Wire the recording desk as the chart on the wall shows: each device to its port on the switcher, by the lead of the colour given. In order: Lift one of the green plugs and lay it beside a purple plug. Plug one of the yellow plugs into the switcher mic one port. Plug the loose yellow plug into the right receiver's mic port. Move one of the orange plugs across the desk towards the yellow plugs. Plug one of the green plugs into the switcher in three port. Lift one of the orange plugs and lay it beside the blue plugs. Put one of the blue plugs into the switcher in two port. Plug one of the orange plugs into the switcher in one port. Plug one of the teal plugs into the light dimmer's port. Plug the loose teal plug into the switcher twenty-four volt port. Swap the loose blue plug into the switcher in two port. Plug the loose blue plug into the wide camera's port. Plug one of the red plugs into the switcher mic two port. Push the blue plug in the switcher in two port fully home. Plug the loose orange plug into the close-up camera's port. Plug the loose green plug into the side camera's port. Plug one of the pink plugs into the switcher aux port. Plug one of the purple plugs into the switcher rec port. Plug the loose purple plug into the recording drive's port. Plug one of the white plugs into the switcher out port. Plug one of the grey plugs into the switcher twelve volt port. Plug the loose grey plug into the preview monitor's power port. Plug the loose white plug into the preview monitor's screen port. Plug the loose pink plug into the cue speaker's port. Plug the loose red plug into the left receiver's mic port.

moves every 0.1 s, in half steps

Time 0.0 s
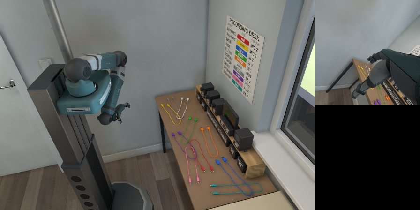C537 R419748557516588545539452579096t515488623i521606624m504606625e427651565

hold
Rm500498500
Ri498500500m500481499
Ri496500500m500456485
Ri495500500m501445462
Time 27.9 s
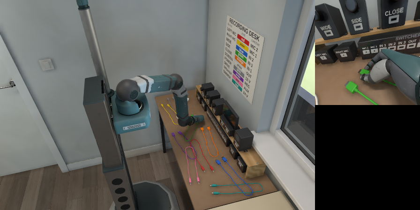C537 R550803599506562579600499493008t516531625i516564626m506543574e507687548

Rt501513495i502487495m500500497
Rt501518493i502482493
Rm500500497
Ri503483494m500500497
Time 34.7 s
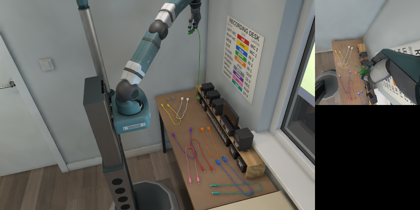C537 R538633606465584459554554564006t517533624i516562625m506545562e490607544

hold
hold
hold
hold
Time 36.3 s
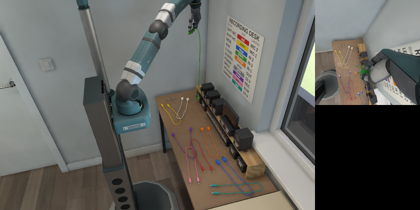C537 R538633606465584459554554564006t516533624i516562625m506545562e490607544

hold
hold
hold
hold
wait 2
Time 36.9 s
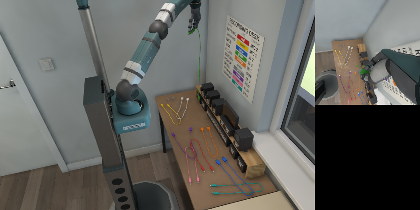C537 R538633606465584459554554564006t515533624i516562625m506545562e490607544

Rt503517494
hold
hold
hold
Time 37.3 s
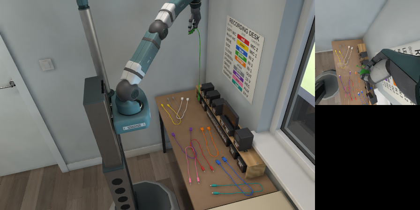C537 R538633606465584459554554564006t516533624i516562625m506545562e490607544

hold
hold
hold
hold
hold
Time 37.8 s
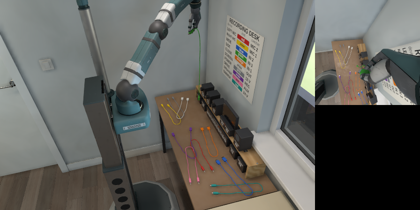C537 R538633606465584459554554564006t516533624i516562625m506545562e490607544

hold
hold
hold
hold
hold
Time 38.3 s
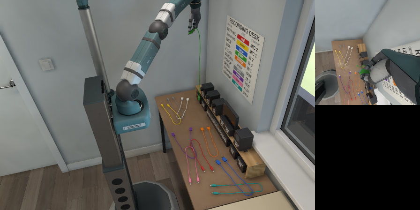C537 R538633606465584459554554564006t516533624i516562625m506545562e490607544

hold
hold
R500522492500508502500
R500544482500514502500
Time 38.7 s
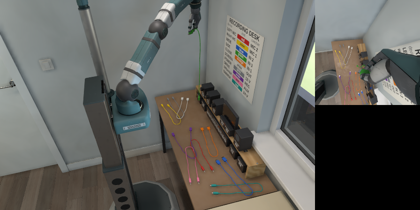C537 R538635606464584459555555563006t516533624i516562625m506545562e489606543

R498558473497518503500
R497562470497520503500
R498566473497522503500
R500564475498522501500
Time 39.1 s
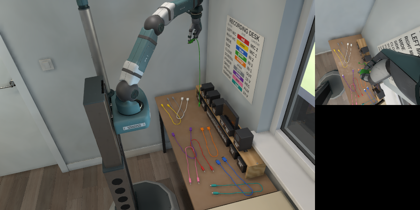C537 R537648601456582463562558553006t516533624i516562625m506545562e485598536

R498562473498522501500
R498560473498520501500
R499552477498516501500
R500540484498512501500
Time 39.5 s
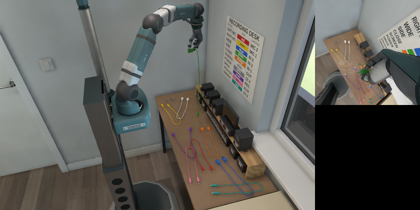C537 R536661596449580469568560542006t516533624i516562625m506545562e484595532

R500520492500508500500
R499506496
R499500498500500500500
hold
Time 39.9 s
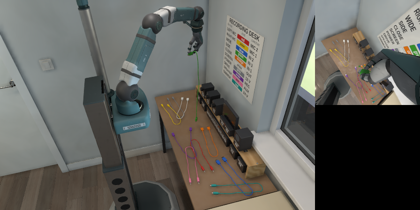C537 R536664594448580470569560540006t516533624i516562625m506545562e484594532

hold
hold
hold
hold
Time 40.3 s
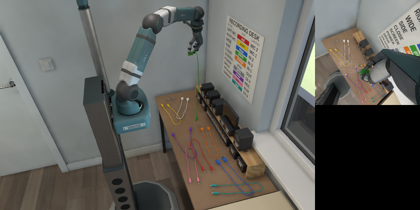C537 R536664594448580470569560540006t516533624i516562625m506545562e484594532

R489518504500498500500
R478538507500496500500
R466550513500494500500
R460552513500492500500
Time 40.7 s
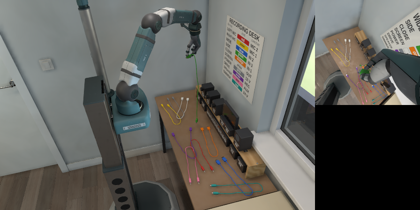C537 R532670596449580469568560542006t516533624i516562625m506545562e482594532

R447550516500488500500
R436546520500486500500
R429544522500486498500
R427544524500484498500
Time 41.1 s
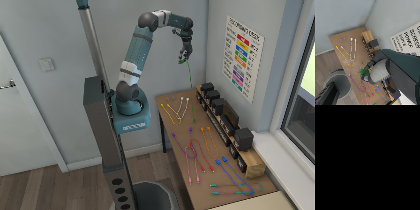C537 R519681600452580464564560548006t516533624i516562625m506545562e478593535

R425544523500484500500
R425546523500484500500
R427552522500484500500
R427558522500484500500
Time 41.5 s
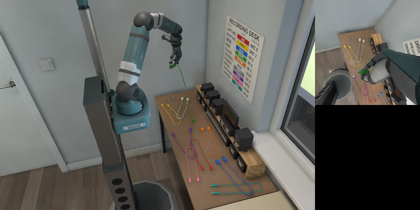C537 R504691604457580458557560555006t516533624i516562625m506545562e472593538

R429566520500484500500
R432574517500484500500
R435580515502484499500
R440584512502484500500
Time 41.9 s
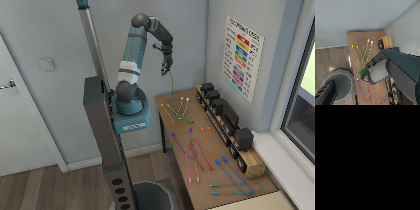C537 R489706608462580453550560562006t516533624i516562625m506545562e469597545

R448584510498478500500
R459578509496472501500
R474564506495468503500
R489548502493466503500
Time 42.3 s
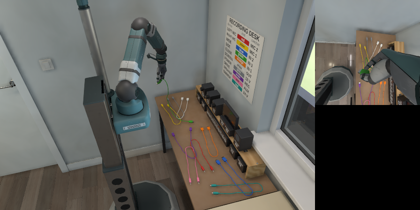C537 R481722610471578444537563569006t516533624i516562625m506545562e467605554

R500532498493464504500
R507524496493462504500
R511520496492464506500
R514518495492464506500
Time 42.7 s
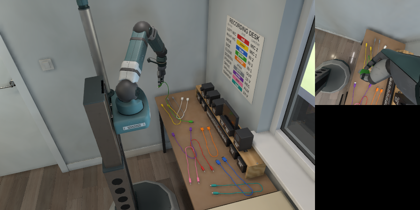C537 R482728609485573434515568572006t516533624i516562625m506545562e468611559

R514516493492464508500
R514514493492464508500
R514516493494464509500t501516495
R514516493494464509500
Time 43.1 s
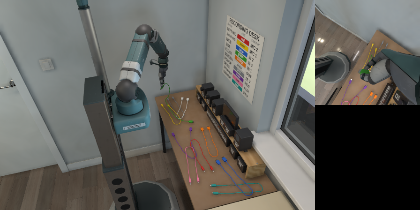C537 R485731607499569428492572569006t516533624i516562625m506545562e470617562

R514514493493464511500
R514514493493464511500
R514516493493464513500
R514516493493464513500
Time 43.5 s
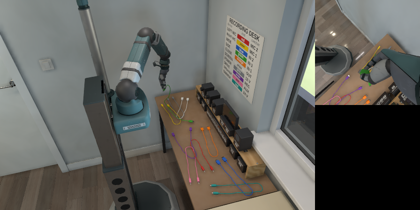C537 R489735606513566426469574560006t516533624i516562625m506545562e472622565

R514514493493464513500
R514514493495466513500
R512516491495466513500
R512514491494466515500
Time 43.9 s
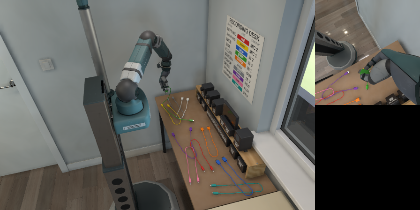C537 R493738604526565428447572546006t516533624i516562625m506545562e474627567

R514514491494466515500
R514514491496466518500
R514514491496466518500
R514514493496466518500
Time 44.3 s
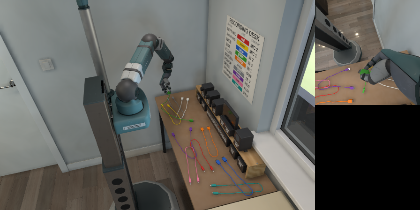C537 R496741603536566434430565528006t516533624i516562625m506545562e476632568

R514514491496466518500
R516514492495468519500
R517514490495468519500
R514514491497468520500
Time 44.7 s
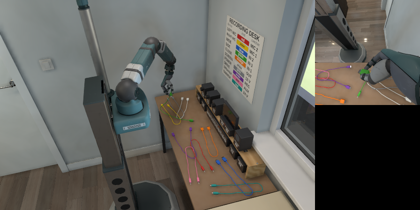C537 R500744601541570441417555507006t516533624i516562625m506545562e478637569

R514514491499468520500
R517516490499468522500
R518522484497470522500
R520530476499472522500
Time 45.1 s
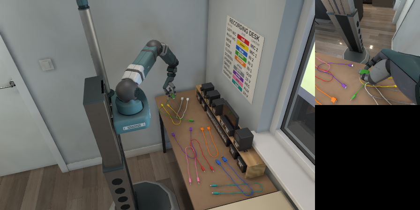C537 R504748599541576450409540487006t516533624i516562625m506545562e481642569

R521546462499478520500
R522560450500488516500
R520568443500498510500
R516568440499506504500
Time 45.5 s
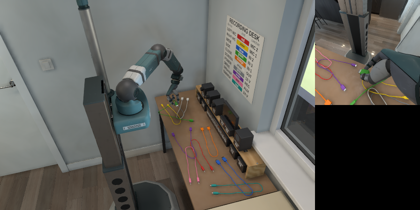C537 R509760589536581454407529477006t516533624i516562625m506545562e486648568

R512568439500510500500
R512568439500510498500
R514568440500512498500
R514568440500512500500
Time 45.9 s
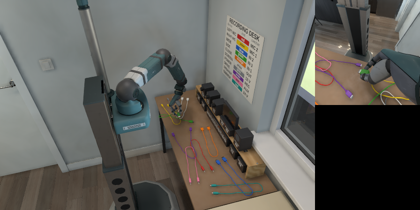C537 R511775576532581451405529485006t516533624i516562625m506545562e493655565

R514566442500512500500t503516495
R514566442500512498500
R514568440502514499500
R513562444500512500500
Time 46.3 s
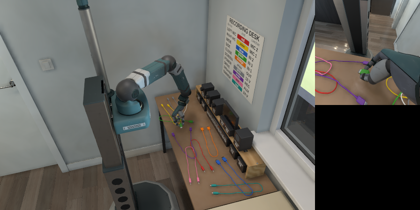C537 R514789564528581448404529495006t516532624i516562625m506545562e500664560

R508538465500508500500
hold
hold
hold
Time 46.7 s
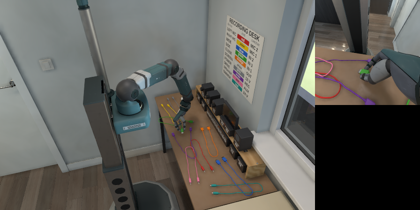C537 R515794559526581447404529498006t516532624i516562625m506545562e502668558

R500500500
R501502496
R505516479500504500500
R509528461500510500500
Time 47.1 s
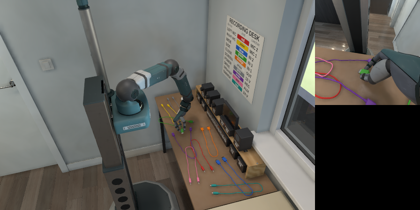C537 R516795557525581447404529499006t516532624i516562625m506545562e503669557

R511532453500512500500
R511526455500512500500
R508518467500510500500
R505512479
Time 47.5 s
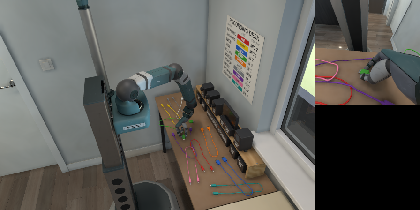C537 R518801548520581445404529507006t516532624i516562625m506545562e508672552

R502506490500502500500
hold
hold
hold
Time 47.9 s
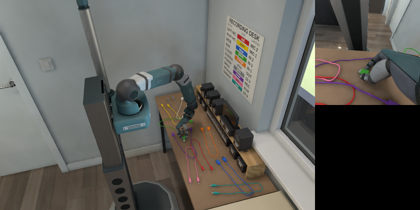C537 R518802547519581445404528508006t517532624i516562625m506545562e509673551

Rt501509498i501491498
Rt500501500i500500501
Rt500498500i500502500
Rt500496500i500504500
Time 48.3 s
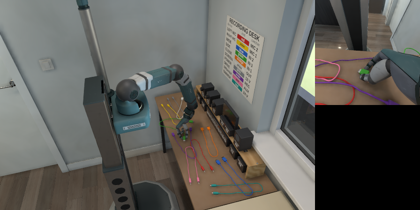C537 R518802547519581445404528508009t516530625i516563626m506545562e508673551

hold
hold
Ri500502500
hold
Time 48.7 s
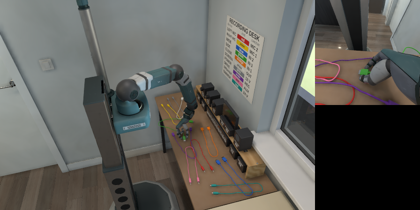C537 R518802547519581445404528508013t516527624i516565625m506545562e508673551

Ri500502500
hold
R500492500t500497500i500504500m500499504
R498478500i499505500m500499506
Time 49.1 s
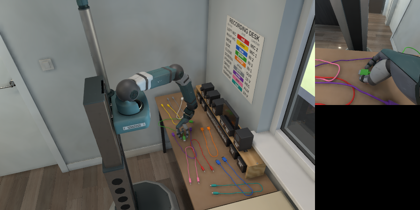C537 R518801547519581445404528508014t516527624i516568625m506544563e508672551

R490470498t499498500i499502500m500501507
R475470492500496500500t499499500m500500506
R465472492500494500500m500500502
R459474490500492500500i500499500m500500502
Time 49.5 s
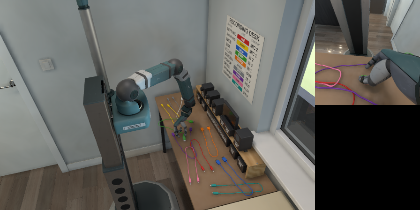C537 R513795546521581446404529506018t515525624i515570625m506544571e507664553

R467482492500494500500m500500502
R483492494
Rm500500502
Rm500500502
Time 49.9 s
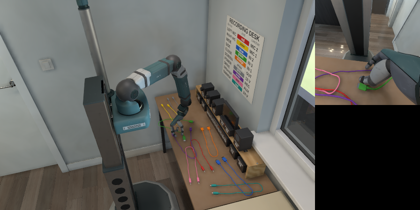C537 R509793545523581446404529503017t515525624i515570625m506544573e506660555

hold
hold
hold
hold
R497486512500504492500t500502500i500498500
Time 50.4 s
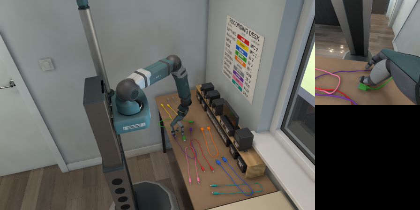C537 R509793545523581446404529504017t515525624i515569625m506544574e506660555

R492472525500510484500t501508498i501493498m500500499
R490466535501516478500t500503500i500498500m500500501
R489468537502518476500t500508498i500493498m500500498
R489476537504520476500t499499500i499501500m500500501
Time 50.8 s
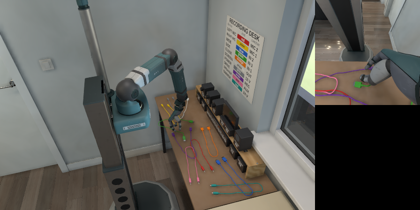C537 R507786553530577444412544515008t516531623i516564624m506544573e501652558

R489484537503522478500t500507499i500494499m500500498
R492488535505522479500t500499501i500502501m500500501
R494492535507522481500t501506499i501494499m500500499
R494494535507522481500t500495501i500503501m500500502
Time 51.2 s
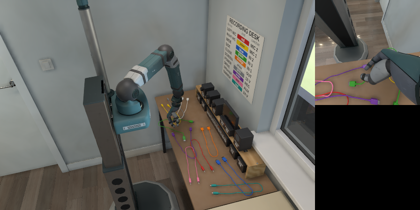C537 R505784560532575442422555528005t516533623i516563624m506544573e496647561

R491496537508524481500
R492498535508526481500
R492500535510526482500
R493500539512528482500
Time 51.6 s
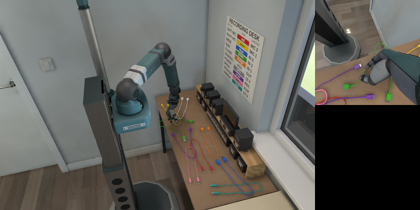C537 R503783569531574440439564547011t515529624i516565625m507544575e492644564

R492498541512530482500
R493498539514530485500
R494498535513528487500
R494500534513526489500
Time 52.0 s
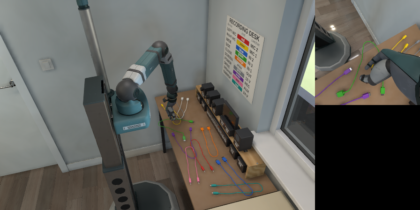C537 R501783577526576441458564564011t515529624i516565625m507544575e488642565

R493500531512526491500
R492498533512526491500
R492498533514526491500
R494498534514526493500
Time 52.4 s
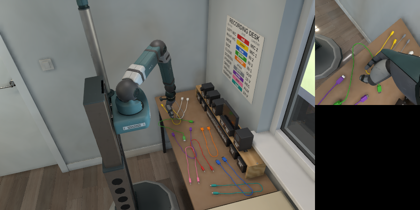C537 R499783584520581444475559577011t515529624i516565625m507544575e486641566

R495498532516526493500
R493498531516526493500
R491500529514524495500
R494500523511520496500
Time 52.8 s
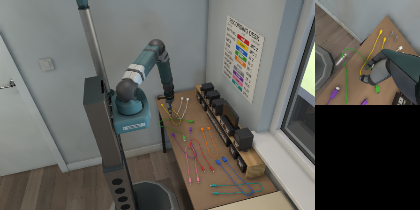C537 R497783591513585450492552585011t515529624i516565625m507544575e484640567

R496500516509514498500
hold
R500500502502502500500
hold
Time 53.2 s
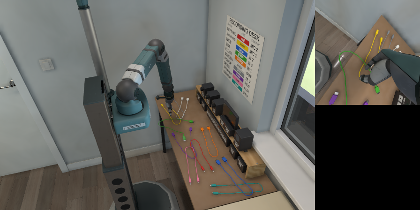C537 R497783592511587452497549587011t515529624i516565625m507544575e483640567

hold
R500500500500500500500 B499500500
B491500500
B476500500
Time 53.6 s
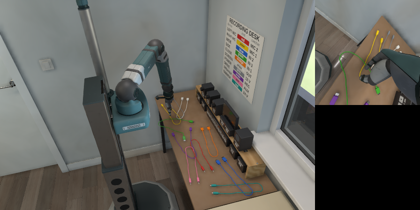C537 R495783592511587451496549587011t515529624i516565625m507544575e482640567

B460500498
B451500497
B450500497
B458500498
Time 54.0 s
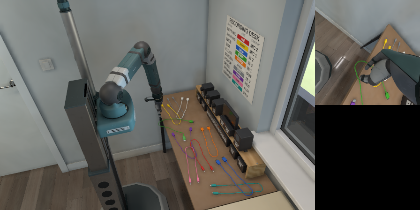C537 R475783588511587452497549587011t515529624i516565625m507544575e464640563

B471500498
hold
hold
hold
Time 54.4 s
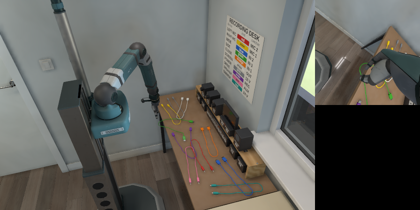C537 R471783586511587451497549587011t515529624i516565625m507544575e457640561

hold
hold
hold
hold
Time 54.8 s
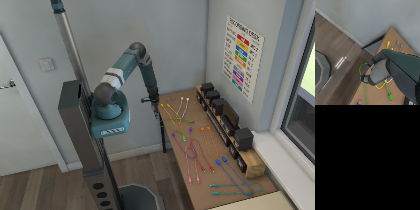C537 R471783587511587452497549587011t515529624i516565625m507544575e457640561

hold
hold
R502498509504508499500
R506498518508516500500
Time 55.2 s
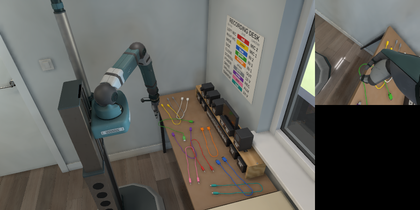C537 R471783588509588453500547588011t515529624i516565625m507544575e457640562

R509498525511520498500
R510500527513524499500
R510500529515526499500
R510498529516526500500
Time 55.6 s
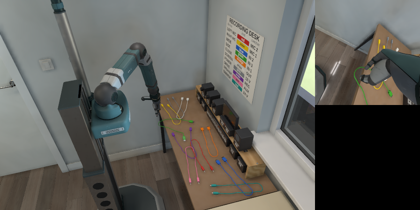C537 R472783594502592460516539591011t515529624i516565625m507544575e457640562

R510498529516524500500
R510498529516524502500
R510498529516524502500
R510498529516524502500
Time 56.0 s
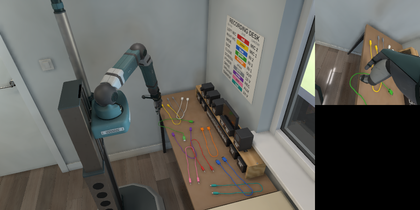C537 R474783601495596471533529590011t515529624i516565625m507544575e457641562

R510500527516524502500
R510500527516524504500
R510500529516524504500
R510500529518522504500
